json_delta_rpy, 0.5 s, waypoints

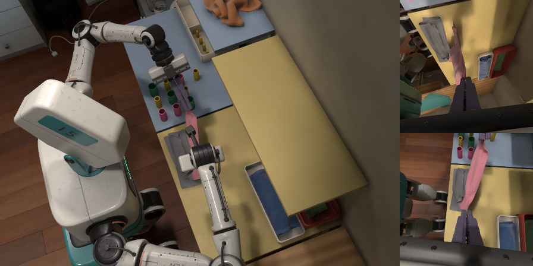R 363 -21 223, 1 36 -93, 100 -9 -3, 3. L 395 168 269, 13 -65 -75, 99 1 17, 2. Base. Camera 267 -600 1515, 9 46 -88, 93 -35 -9

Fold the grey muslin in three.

{"right": {"position": {"x": -0.3, "y": 6.0, "z": -0.1}, "rotation": {"roll": 0.7, "pitch": -0.8, "yaw": 3.3}, "grip": 0.04}, "left": {"position": {"x": -5.7, "y": 15.3, "z": 0.5}, "rotation": {"roll": 0.7, "pitch": 1.6, "yaw": 0.1}, "grip": 0.00}, "base": {"forward": 0.2, "left": 0.0, "turn_left": 0.0}}
